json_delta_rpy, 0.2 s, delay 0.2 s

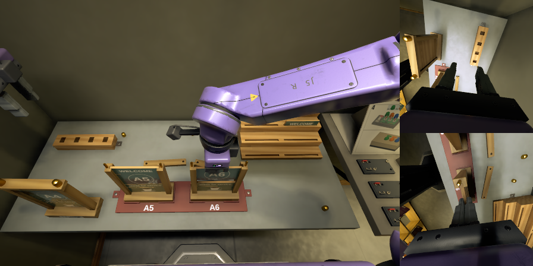R 340 -39 201, -1 -1 -100, 100 0 -1, 5. L 472 429 301, 0 0 -100, 100 0 0, 46. Head -1 54. Camera 123 -1 655, 58 -1 -81, -2 -100 0

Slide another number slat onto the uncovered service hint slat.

{"right": {"position": {"x": -0.1, "y": -0.1, "z": -1.3}, "rotation": {"roll": 0.4, "pitch": -0.4, "yaw": 0.0}, "grip": 0.25}}
